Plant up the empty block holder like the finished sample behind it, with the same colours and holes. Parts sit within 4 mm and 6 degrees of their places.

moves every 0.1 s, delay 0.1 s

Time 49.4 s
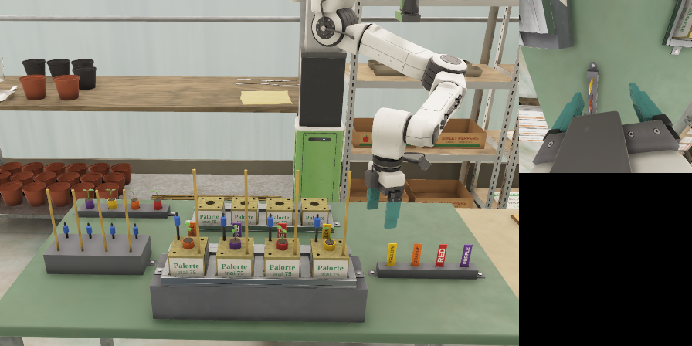C524 R575650515500600500480500598086e623578580

R513515481499515500500
R508518487500510499500e491504493
R505516494e494504496
R502509498499501500500e498503499
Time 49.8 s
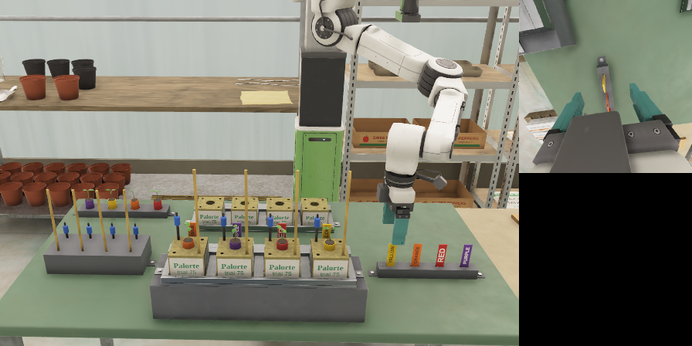C524 R580657507500600501502499600086e619580577

hold
R500501500
hold
hold
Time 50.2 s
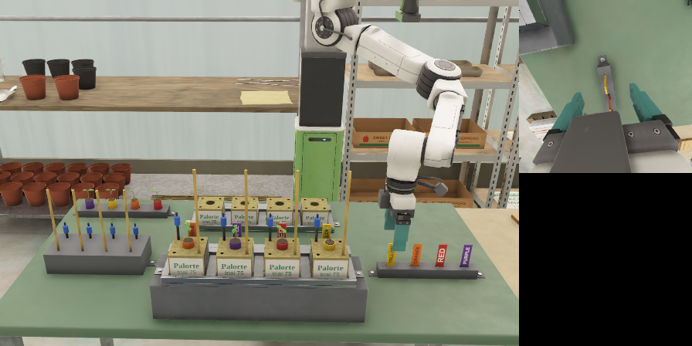C524 R581659507500600500503500600086e619581577

hold
R499507501500500500460
R499515501500501500460
R499518501500501500460
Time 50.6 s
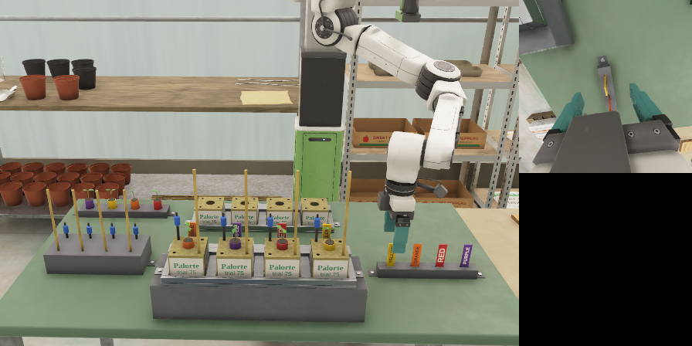C524 R580662507500600500503500600086e619581577

R500514500
R500508500500500500460
R500503500500500500460
R500500500500500500461
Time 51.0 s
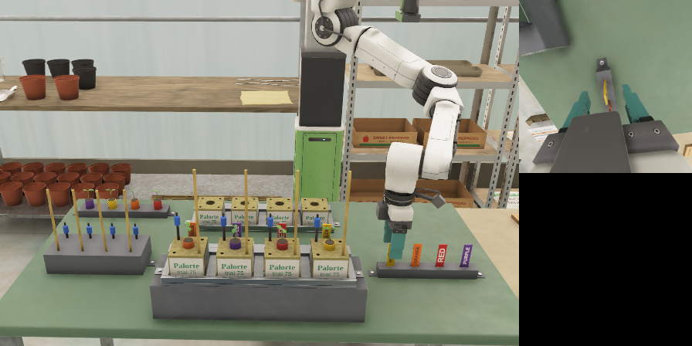C524 R580667507500600500504500600056e617585577

hold
hold
hold
hold
hold
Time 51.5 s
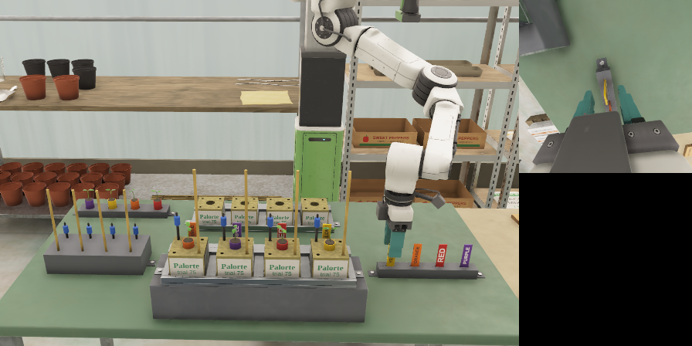C524 R580667507500600500504500600043e617585577

hold
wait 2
R500500500500500500478
hold
hold
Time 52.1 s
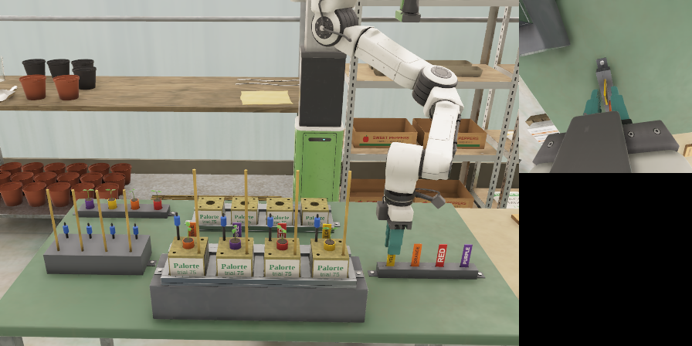C524 R580667507500600500504500600022e617585577

hold
hold
hold
hold
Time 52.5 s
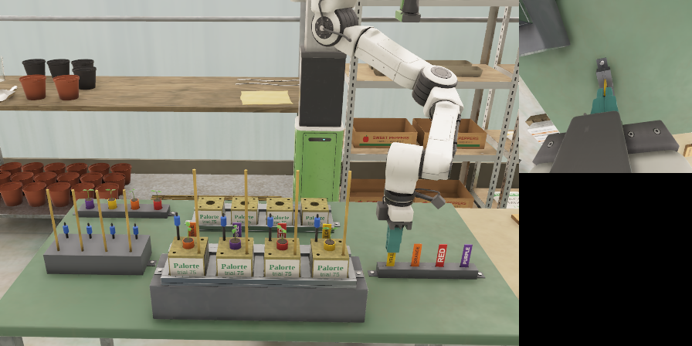C524 R580667507500600500504500600003e617585577

hold
R500492500
R500480500
R499467502
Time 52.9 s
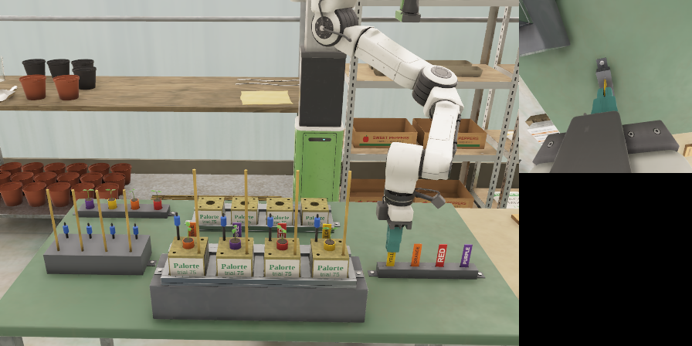C524 R580666507500600500504500600002e617584577

R498459504e511476501
R493458513
R484465528
R477476541
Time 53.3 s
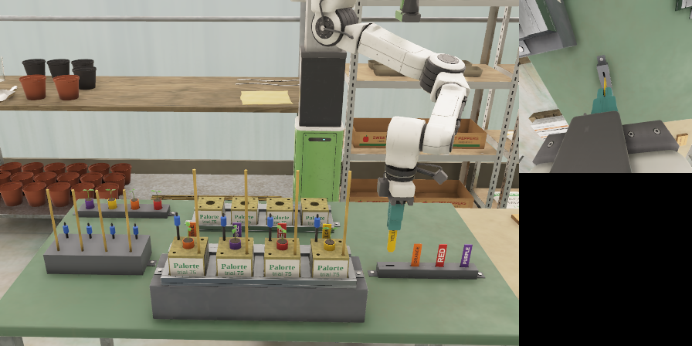C524 R579650509500600500504500600002e622576578

R474483546e514494514
R473489548e511496512
R473492548e509497510
R472495549
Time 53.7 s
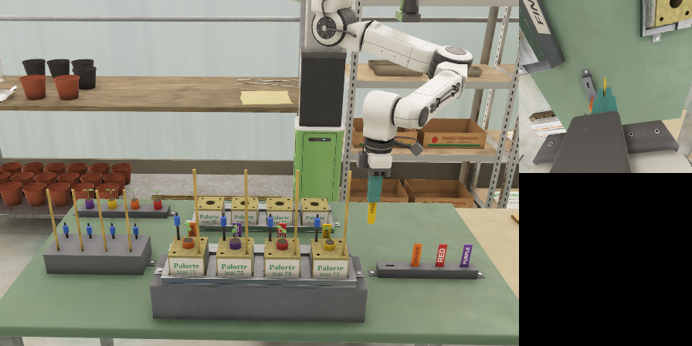C524 R569642527500600499504501600002e628573584

R472497549
R472500549
R472501549
R472503549e495509497
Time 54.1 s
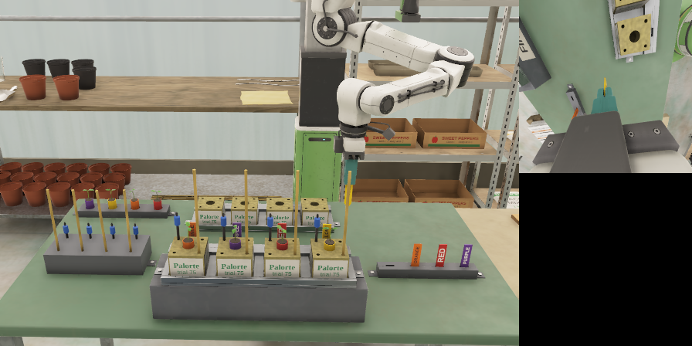C524 R557641548500600499504501600002e630574587

R472505549e492511494
R473509548e488515492
R474513547
R477519541
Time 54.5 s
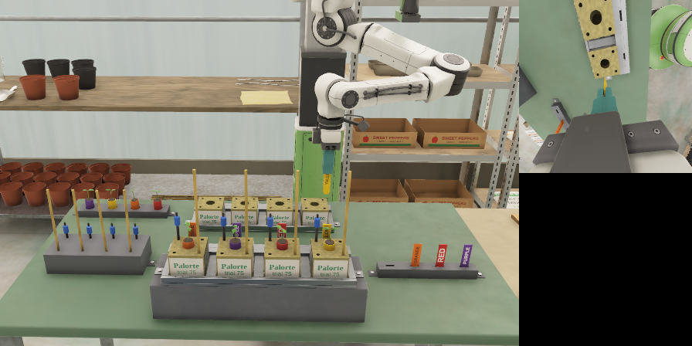C524 R546643569500600500504500600002e627579585

R483526530
R490529518
R496527508
R499519502
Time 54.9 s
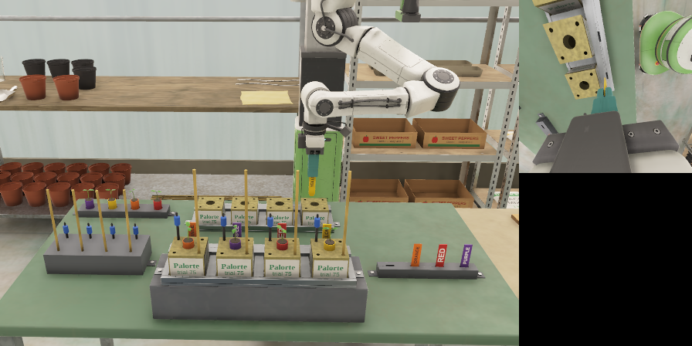C524 R539653583500600500504500600002e621589584

R500510500
R500503500
hold
hold
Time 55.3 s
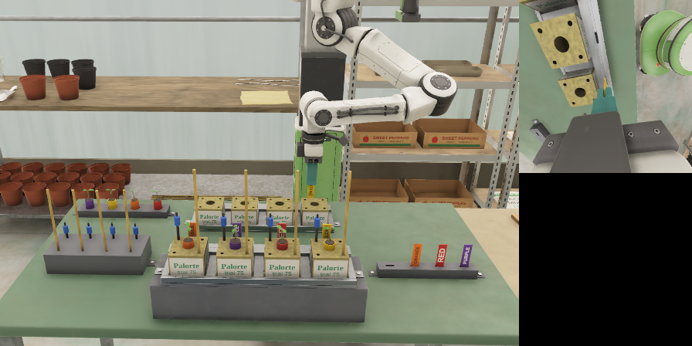C524 R538659583500600500504500600002e621592585

hold
R500500500
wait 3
R501500500
R502502500
R504503500
R504503500
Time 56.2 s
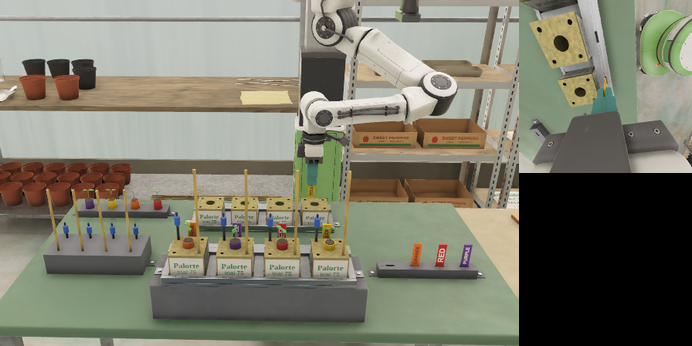C524 R539659583500600500504500600002e621592585

R504503500
R502504500
R500505500
R499506501
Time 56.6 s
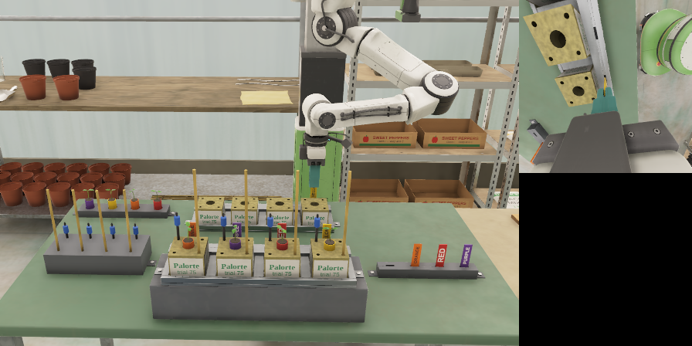C524 R540661583500600500504500600002e623591587

R500506501
R500505500
R500505500
R500506500
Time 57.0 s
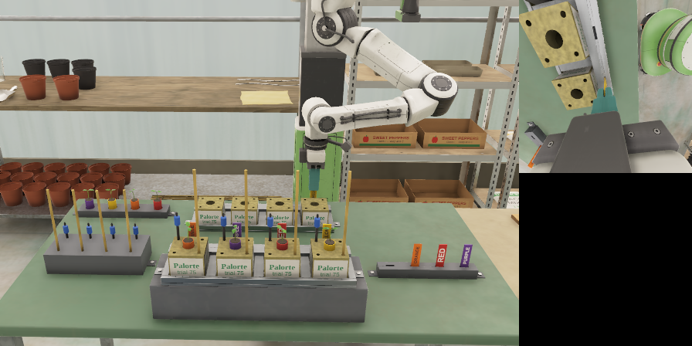C524 R540663583500600500504500600002e622593587

R500506500
R500505500
R500504500
hold
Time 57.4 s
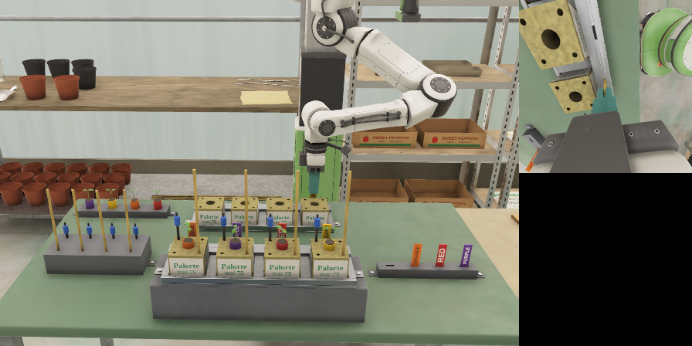C524 R540666583500600500504500600002e622594588

R500501500
hold
hold
R500500500500499500520
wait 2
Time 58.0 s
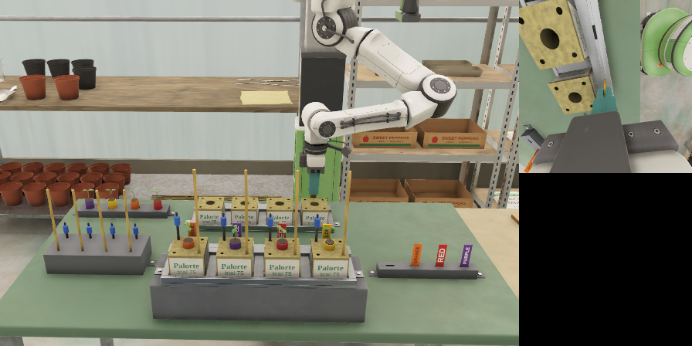C524 R540667583500600500503500600002e622594588

hold
hold
hold
hold
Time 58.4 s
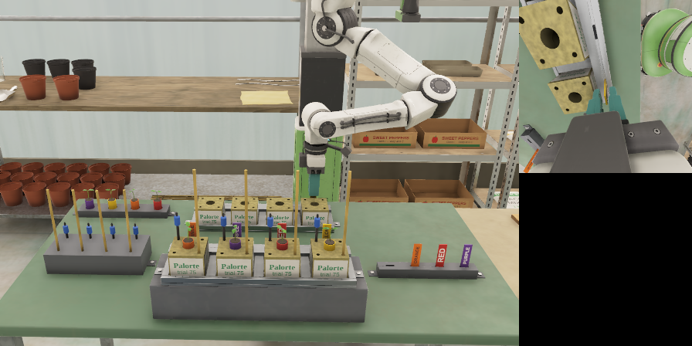C524 R540667583500600500503500600020e622594588

hold
R500496501
R500484500
R501472498
R505464494
